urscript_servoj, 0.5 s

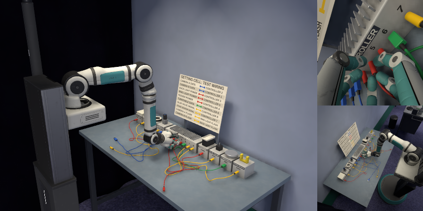R joints 14 79 99 156 65 27, 680 -54 868, 90 16 -40, -43 37 -82, 27, tips 0 -22 146, 21 -7 146, 8 20 144, -9 19 144, -21 -7 146. Torso joints 878. Base. Camera -487 -1369 1748, 58 74 -34, 79 -62 0
servoj([0.2370, 1.3841, 1.7335, 2.7270, 1.1422, 0.4683])
rq_move(211)
set_thumb([0.000, -0.022, 0.146])
set_index([0.021, -0.007, 0.146])
set_middle([0.008, 0.020, 0.144])
set_ring([-0.009, 0.019, 0.144])
set_little([-0.021, -0.007, 0.146])
set_torso([0.878])
set_base([0.000, 0.000, 0.0000])

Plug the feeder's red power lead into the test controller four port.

servoj([0.3072, 1.2555, 1.8987, 2.6229, 1.1722, 0.4362])
rq_move(223)
set_thumb([0.000, -0.018, 0.145])
set_index([0.014, -0.005, 0.144])
set_middle([0.009, 0.013, 0.143])
set_ring([-0.009, 0.013, 0.143])
set_little([-0.014, -0.005, 0.143])
